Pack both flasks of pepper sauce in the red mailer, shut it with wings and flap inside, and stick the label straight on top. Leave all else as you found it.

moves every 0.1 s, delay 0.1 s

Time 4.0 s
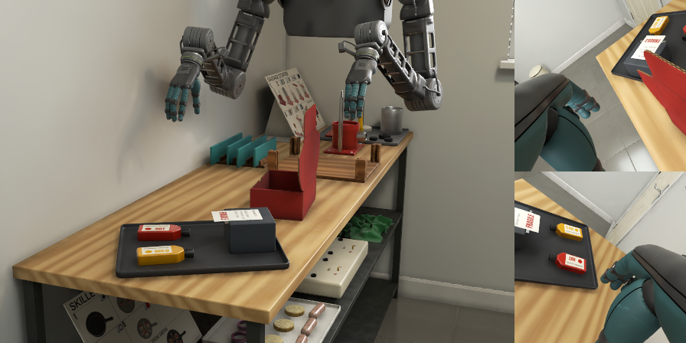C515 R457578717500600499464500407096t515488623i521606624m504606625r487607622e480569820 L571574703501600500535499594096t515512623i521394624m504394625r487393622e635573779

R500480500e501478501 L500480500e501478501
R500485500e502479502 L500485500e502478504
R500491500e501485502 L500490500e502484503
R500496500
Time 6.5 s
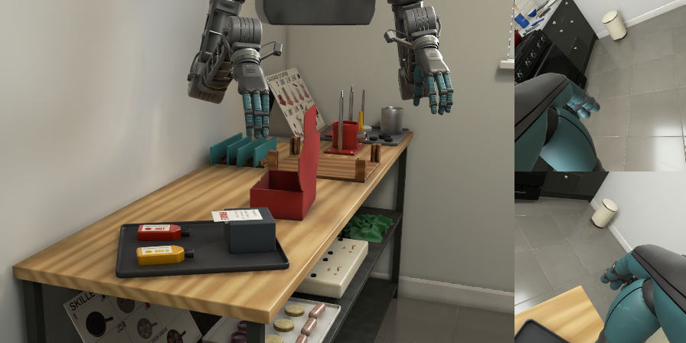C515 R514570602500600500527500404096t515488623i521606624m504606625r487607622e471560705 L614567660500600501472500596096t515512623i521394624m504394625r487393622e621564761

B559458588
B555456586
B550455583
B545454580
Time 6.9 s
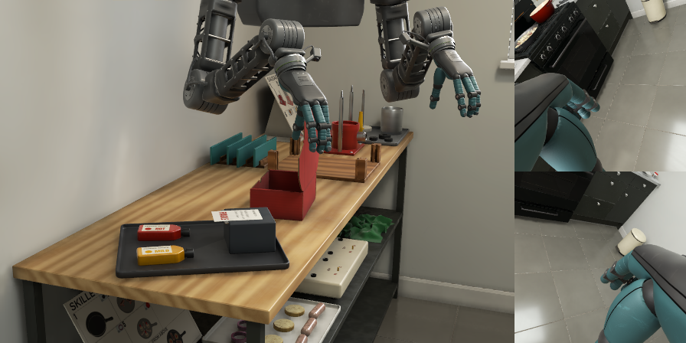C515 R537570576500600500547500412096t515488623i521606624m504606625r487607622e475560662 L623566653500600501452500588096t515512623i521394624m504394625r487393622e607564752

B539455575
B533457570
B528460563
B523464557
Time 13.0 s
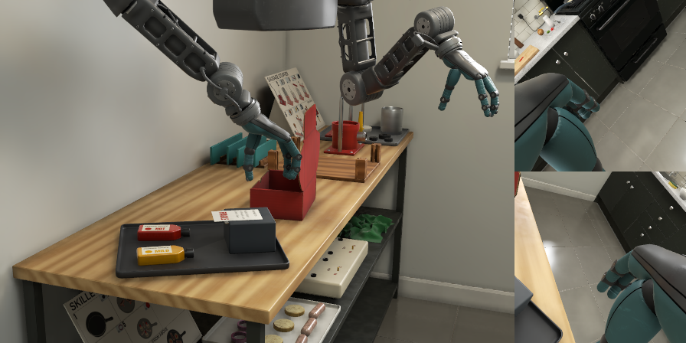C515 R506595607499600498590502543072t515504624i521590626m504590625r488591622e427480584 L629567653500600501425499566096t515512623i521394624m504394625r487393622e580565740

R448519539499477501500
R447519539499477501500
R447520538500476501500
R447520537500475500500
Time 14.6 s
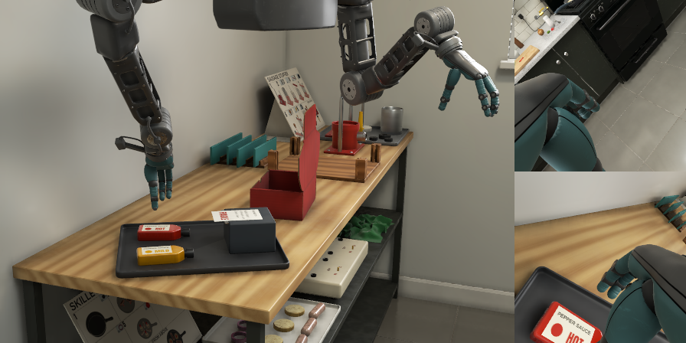C515 R444623649501600495495505600072t515504624i521590626m504590625r488591622e435500578 L629566653500600501425499566096t515512623i521394624m504394625r487393622e580564740

R500509500
R501519500
R502525500
R502525499
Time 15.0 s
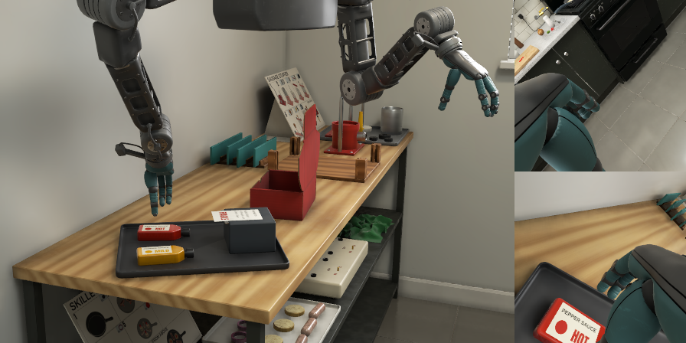C515 R444631649501600496495504600072t515504624i521590626m504590625r488591622e438506578 L629566653500600501425499566096t515512623i521394624m504394625r487393622e580564740

R501525498
R501525499
R501524499
R501521499
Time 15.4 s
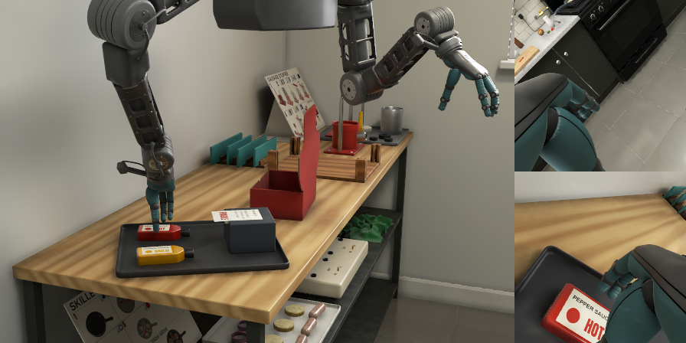C515 R445640648501600496495504600072t515504624i521590626m504590625r488591622e442515578 L629566653500600501425499566096t515512623i521394624m504394625r487393622e580564740

R501513499
R500505500
hold
hold
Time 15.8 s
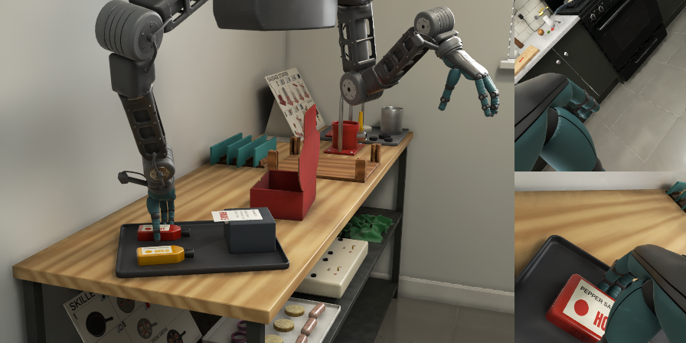C515 R445643648501600495495505600072t515504624i521590626m504590625r488591622e444518579 L629566653500600501425499566096t515512623i521394624m504394625r487393622e580564740

Rt500505500i500496500m500495500r500495500
hold
Ri500496500m500495500r500495500
Rt500504500i500496500m500495500r500495500
Rt500504500i500496500m500495500r500495500
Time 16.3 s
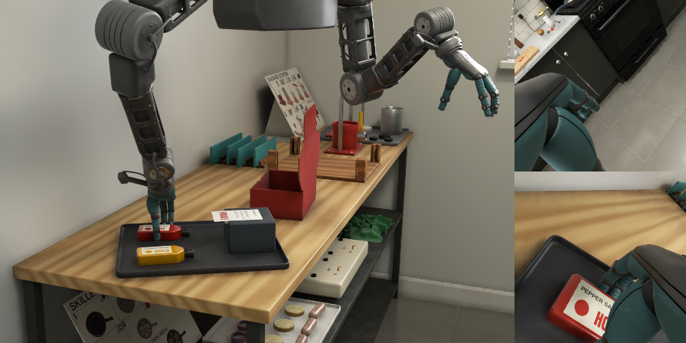C515 R445643648501600495495505600061t515509624i521585626m504584625r488585622e444518579 L629566653500600501425499566096t515512623i521394624m504394625r487393622e580564740

Rt500504500i500496500m500495500r500495500
Rt500504500i500496500m500495500r500495500
Rt500504500i500495500m500495500r500495500
Rt500504500i500495500m500498500r500495500
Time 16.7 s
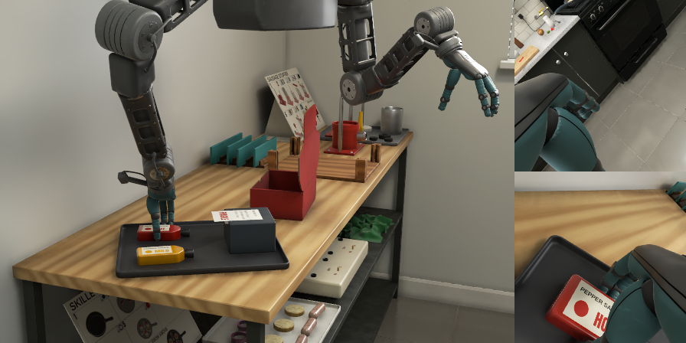C515 R445643648501600495495505600053t515512624i521581626m504580625r488579622e444518579 L629566653500600501425499566096t515512623i521394624m504394625r487393622e580564740

Rt500499500i500495500m500501500r500498500
Rt500504500i500498500m500498500
Rt500513498i500495499m500496499r500498500
Rt501523496i500491498m500493498
Rt501523496i500489498r500497499
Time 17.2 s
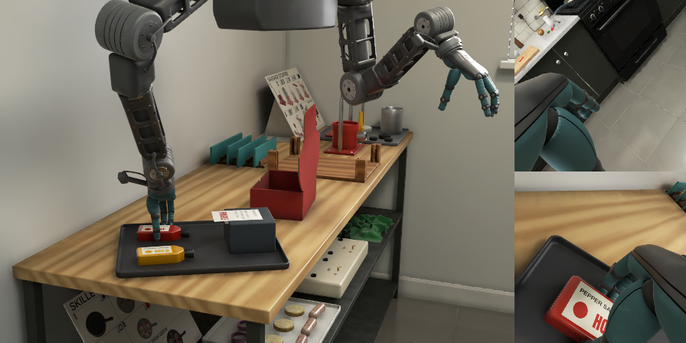C515 R445643648501600495495505600050t516513624i521578625m504578625r487577622e444518579 L629566653500600501425499566096t515512623i521394624m504394625r487393622e580564740

Rt501523496i500487498m500492498r500496499
Rt500522496
R500498500
R500488501
R502476505500501500500
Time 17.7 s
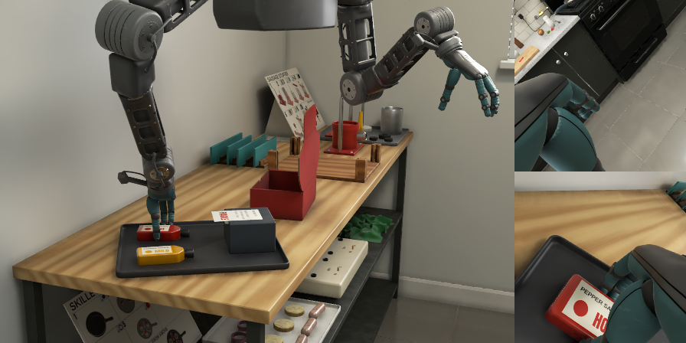C515 R445643648501600495495505600049t516514624i521578625m504578625r487577622e443517578 L629566653500600501425499566096t515512623i521394624m504394625r487393622e580564740

R510469518500503501500
R522469532500505500500
R535472541500506500500
R542475541500506500500
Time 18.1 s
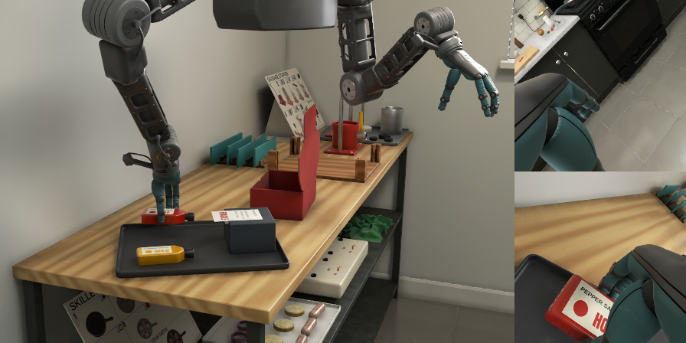C515 R451631657500600495499505600049t516514624i521578625m504578625r487577621e436512582 L629566653500600501425499566096t515512623i521394624m504394625r487393622e580564740

R549478540500506499500
R551480539500505499500
R552482539500505499500
R553484538500505500500
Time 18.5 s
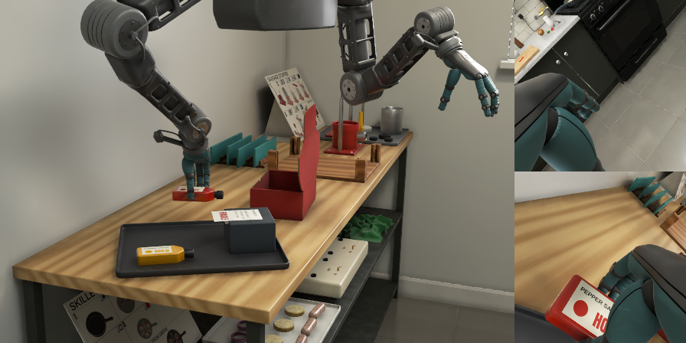C515 R473621675501600495508505600049t516514624i521578625m504578625r487577621e437523588 L629566653500600501425499566096t515512623i521394624m504394625r487393622e580564740

R553486538501505500500e518542520
R554488537501504499500
R555491537500504499500
R554494537500505500500
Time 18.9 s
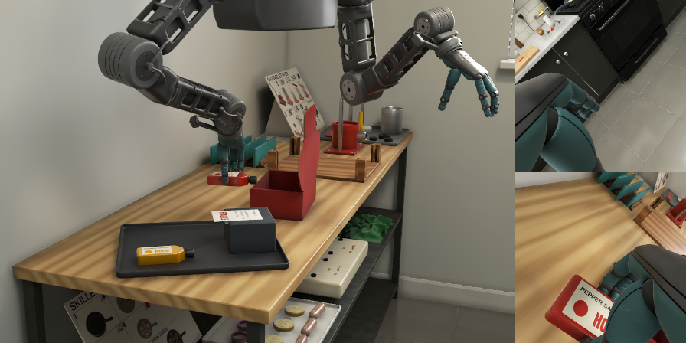C515 R494616690501600495514504599049t516514624i521578625m504578625r487577621e445541597 L629566653500600501425499566096t515512623i521394624m504394625r487393622e580564740

R553499536500506500500t499523496
R548504534500506500500
R537508528501505500500
R525509520501504499500
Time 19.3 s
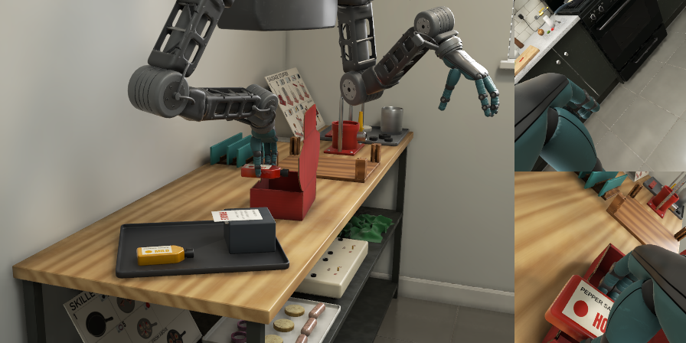C515 R512617702500600495521505598049t515514624i521578625m504578625r487577621e457555612 L629566653500600501425499566096t515512623i521394624m504394625r487393622e580564740

R512507509
hold
R500500500
hold
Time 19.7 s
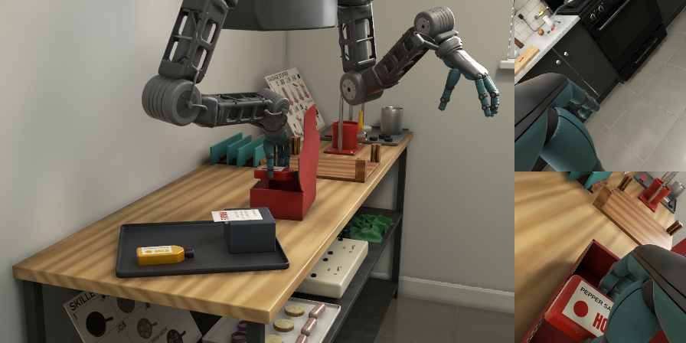C515 R517620706500600496524504597049t515514624i521578625m504578625r487577621e459557615 L629566653500600501425499566096t515512623i521394624m504394625r487393622e580564740

R501501500
R504510499500499500500
R508521498499498500500
R507530499499498500500
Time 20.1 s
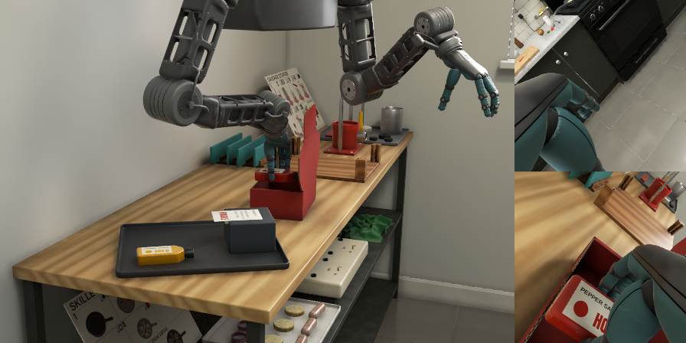C515 R518624706500600496522504597049t515514624i521578625m504578625r487577621e461558615 L629567653500600501425499566096t515512623i521394624m504394625r487393622e580564740

R503534500
R500535500
R500534499
R503527499
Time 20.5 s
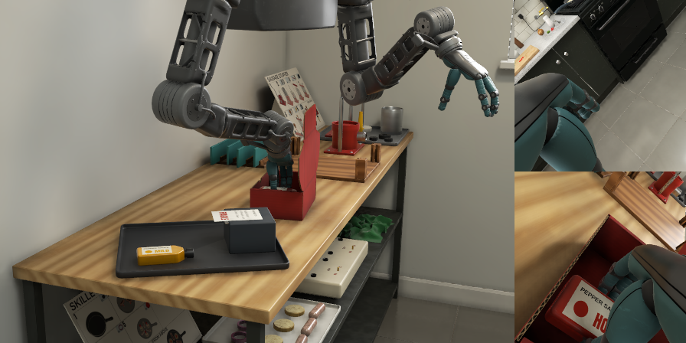C515 R519638705500600495521505598049t515514624i521578625m504578625r487577621e465559617 L629566653500600501425499566096t515512623i521394624m504394625r487393622e580564740

R504520499
R504510499
hold
hold
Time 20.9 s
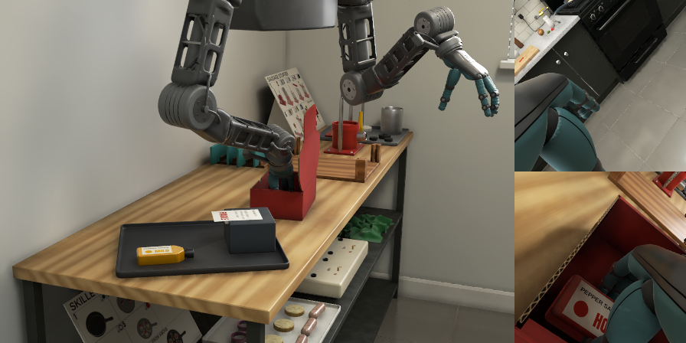C515 R521643705500600495522504598049t515514624i521578625m504578625r487577621e467560618 L629566653500600501425499566096t515512623i521394624m504394625r487393622e580564740

hold
R500500499t499512499i500494500m500496500r500498500
Rt499500500i500499500m500499500r500499500
R500500499t500498500i500502500m500502500r500502500
R499498499t500496500i500504500m500504500r500504500
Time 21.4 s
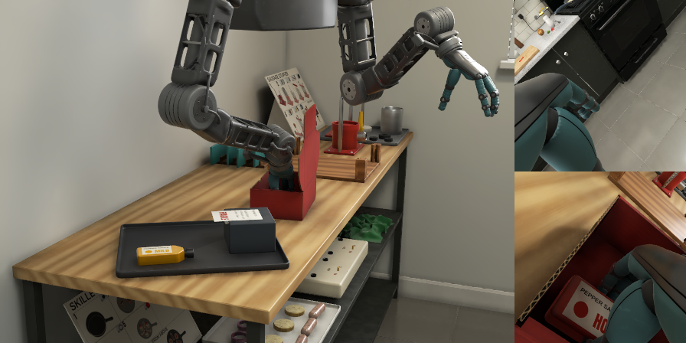C515 R521643705501600495522504598052t515512624i521579625m504578625r487577622e467560618 L629566653500600501425499566096t515512623i521394624m504394625r487393622e580564740

R497488499i500504500r500504500
R495475500t500498500
R494461501t500501500m500502500r500503500
R493454499t500501500
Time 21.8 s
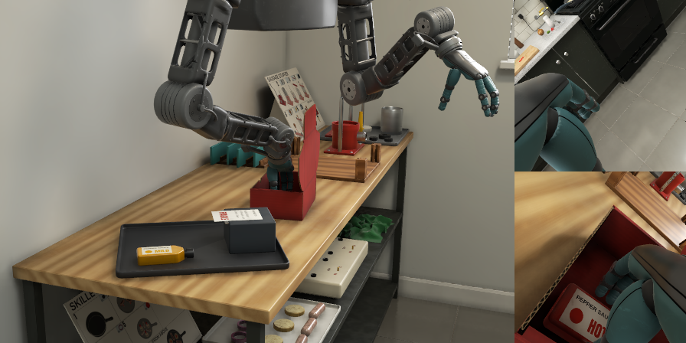C515 R519634705501600495521504598058t515509624i521582625m504582625r487582622e463559616 L629566653500600501425499566096t515512623i521394624m504394625r487393622e580564740

R487454487501499500500
R479461471501497500500
R470472453501495501500
R465482444502495501500
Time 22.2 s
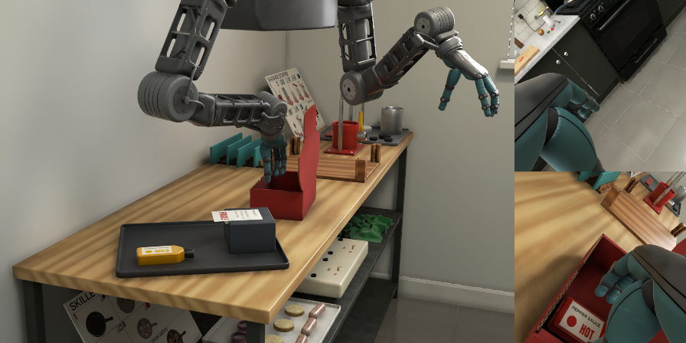C515 R509617692501600497517503599058t515510624i521582625m504583625r487583622e455550604 L629567653500600501425499566096t515512623i521394624m504394625r487393622e580564740

R462490439502495500500
R459493439502494500500
R458496440502494501500
R457499441502494501500
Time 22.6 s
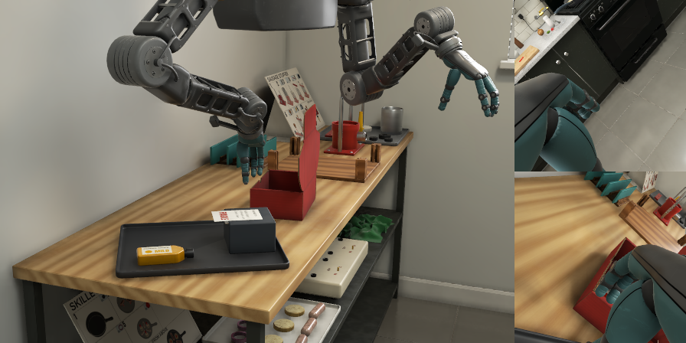C515 R495614671501600500510500599058t515510624i521582625m504583625r487583622e445527584 L629566653500600501425499566096t515512623i521394624m504394625r487393622e580564740

R456503442502494500500
R455506443502493500500
R455508443502493501500
R455510444502493501500
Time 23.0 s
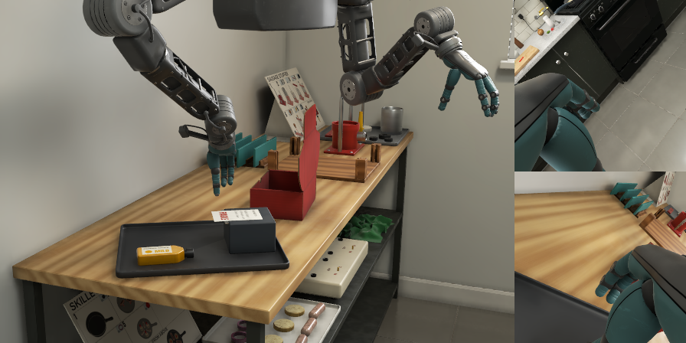C515 R477616648500600503501497600058t515510624i521582625m504583625r487583622e438504577 L629566653500600501425499566096t515512623i521394624m504394625r487393622e580564740

R454512444502492500500
R454513445503491500500
R457513445504491500500
R462512448504490500500
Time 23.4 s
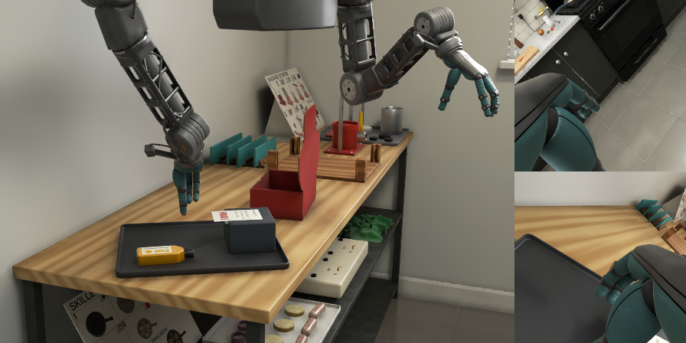C515 R457621622499600508489492599058t515510624i521582625m504583625r487583622e435494577 L629566653500600501425499566096t515512623i521394624m504394625r487393622e580564740

R471508456503491500500
R481504467502492500500
R491502482
R497501494501498501500
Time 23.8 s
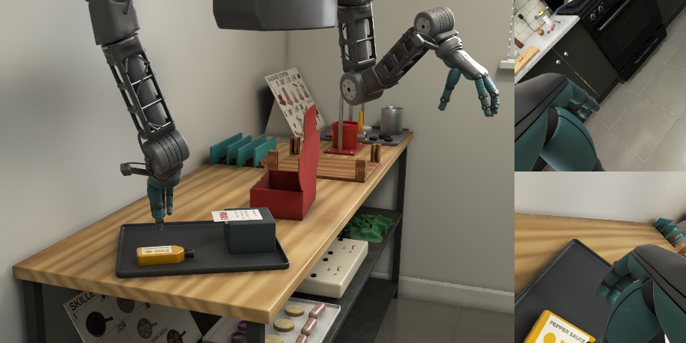C515 R450623611499599511480489597058t515510624i521582625m504583625r487583622e435493577 L629566653500600501425499566096t515512623i521394624m504394625r487393622e580564740

hold
hold
R501510501t500495500i500506500m500506500r500506500
R501519501t500493500i500508500m500507500r500508500
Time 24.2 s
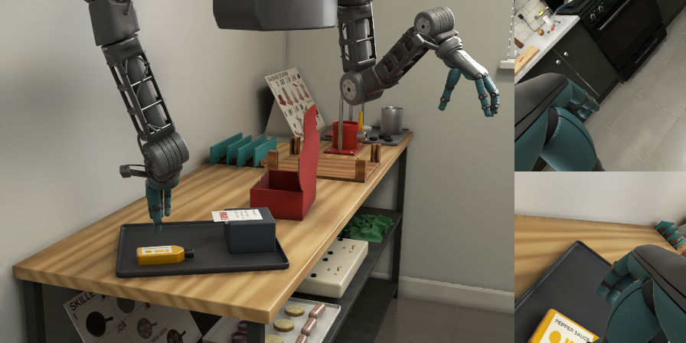C515 R450624611498599511480489597060t515509624i521584626m504584625r487584622e435494577 L629566653500600501425499566096t515512623i521394624m504394625r487393622e580564740

R502525501m500506500
R501525500
R501526500
R501525500
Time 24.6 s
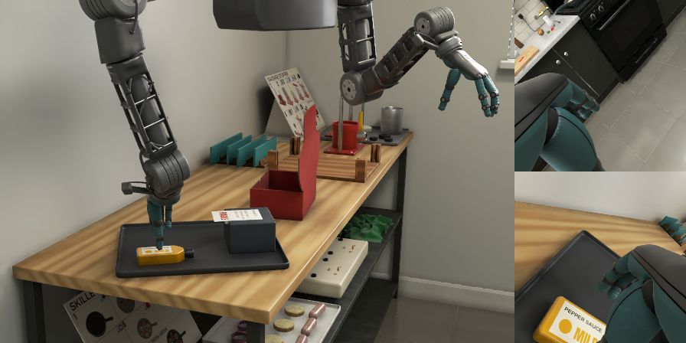C515 R450634611498599511480488597072t515503624i521590625m504590625r487591622e439504576 L629566653500600501425499566096t515512623i521394624m504394625r487393622e580564740

R501524500
R501521500
R501513501
hold
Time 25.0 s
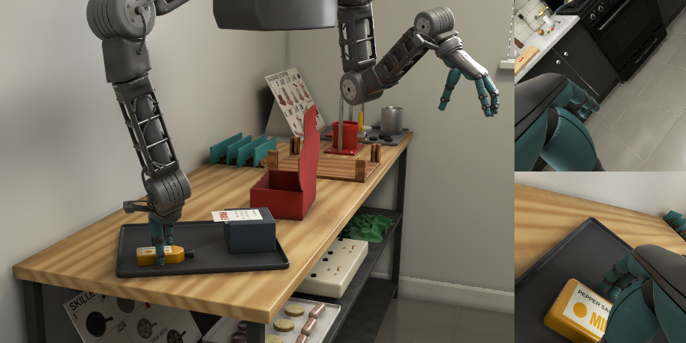C515 R451643611498599511480489597072t515503624i521590625m504590625r487591622e441512577 L629566653500600501425499566096t515512623i521394624m504394625r487393622e580564740

hold
hold
Rt500505500i500495500m500495500r500495500
hold
Rt500505500m500495500r500495500
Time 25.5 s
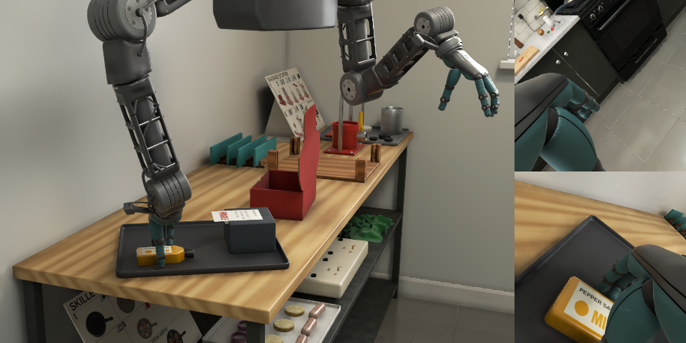C515 R451643611498599511480489597066t515506624i521587625m504586625r487587622e441512577 L629567653500600501425499566096t515512623i521394624m504394625r487393622e580564740

Rt500505500i500495500m500495500r500495500
Rt500505500i500495500m500495500r500495500
Rt500505500i500495500m500495500r500495500
Rt500505500i500495500m500495500r500495500
